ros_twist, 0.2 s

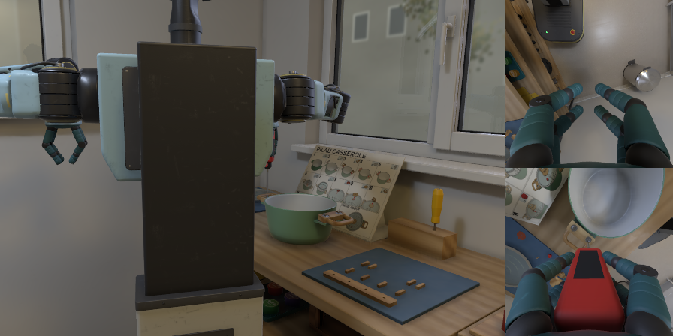R 557 -329 270, 0 1 -100, -87 48 1, 35, tips 18 -26 130, 19 26 130, -19 25 131, -19 -26 131. L 355 280 291, 0 0 -100, -1 100 0, 16, tips 19 16 131, 19 -16 131, -19 -16 131, -19 16 131. Base. Camera -795 90 446, 95 -26 -16, -26 -97 1

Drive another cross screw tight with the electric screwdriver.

right_twist: {linear: {x: -0.002, y: -0.001, z: -0.021}, angular: {x: 0.04, y: 0.00, z: 0.00}}
right_gripper: {position: 0.020}
right_thumb: {thumb_x: 0.000, thumb_y: 0.000, thumb_z: 0.000}
right_index: {index_x: 0.000, index_y: 0.000, index_z: 0.000}
right_middle: {middle_x: 0.000, middle_y: 0.000, middle_z: 0.000}
right_ring: {ring_x: 0.000, ring_y: 0.000, ring_z: 0.000}
left_twist: {linear: {x: 0.000, y: 0.000, z: 0.000}, angular: {x: 0.00, y: 0.00, z: 0.00}}
left_gripper: {position: 0.016}
left_thumb: {thumb_x: 0.000, thumb_y: 0.000, thumb_z: 0.000}
left_index: {index_x: 0.000, index_y: 0.000, index_z: 0.000}
left_middle: {middle_x: 0.000, middle_y: 0.000, middle_z: 0.000}
left_ring: {ring_x: 0.000, ring_y: 0.000, ring_z: 0.000}
cmd_vel: {linear: {x: 0.000, y: 0.000}, angular: {z: 0.00}}
